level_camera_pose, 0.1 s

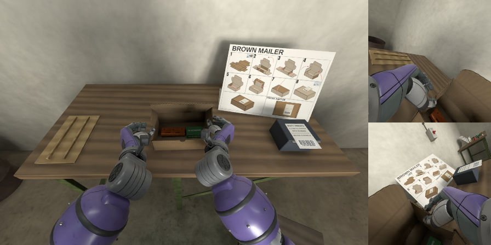R 103 396 361, -33 38 87, 94 1 35, 0, tips 18 38 124, 28 52 125, 4 53 124, -13 58 120. L -128 387 319, 39 48 78, 89 0 -45, 21, tips 15 -29 124, 22 -64 124, 4 -66 125, -13 -65 122. Base. Head 0 48. Camera 1306, 0 74 67, 100 0 0
R526599340467538587594501535000t500500500i500500500m500500500r500500500 L468597330539548578589500455021t500500500i500500500m500500500r500500500 B500500500 E500500

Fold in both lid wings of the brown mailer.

R526599340467538587594500535000t498520492i492485493m500497498 L462593331542556571585502448030t500507500i499493501m500494500r500493500 E500499
